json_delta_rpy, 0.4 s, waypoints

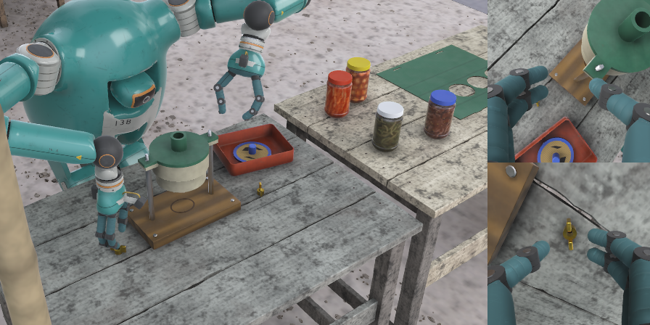R 430 -286 55, 0 -1 -100, 48 -88 0, 40, tips 0 -29 145, 12 28 147, -12 28 147. L 473 60 264, 19 -53 -83, -87 -49 11, 44, tips 0 31 146, 12 -30 147, -12 -30 147. Base. Camera 1465 -918 1110, -57 58 -58, 71 71 1

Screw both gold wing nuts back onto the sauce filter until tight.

{"right": {"position": {"x": 0.1, "y": -0.1, "z": -0.2}, "thumb": {"thumb_x": 0.0, "thumb_y": -0.1, "thumb_z": -0.3}, "index": {"index_x": 0.0, "index_y": 0.1, "index_z": -0.1}, "middle": {"middle_x": 0.0, "middle_y": 0.1, "middle_z": -0.1}}, "left": {"position": {"x": 36.0, "y": 53.1, "z": -100.8}, "rotation": {"roll": 19.7, "pitch": 9.5, "yaw": 12.3}, "thumb": {"thumb_x": 0.0, "thumb_y": -0.1, "thumb_z": 0.0}, "index": {"index_x": 0.0, "index_y": -0.1, "index_z": -0.1}, "middle": {"middle_x": 0.0, "middle_y": -0.1, "middle_z": -0.1}}}
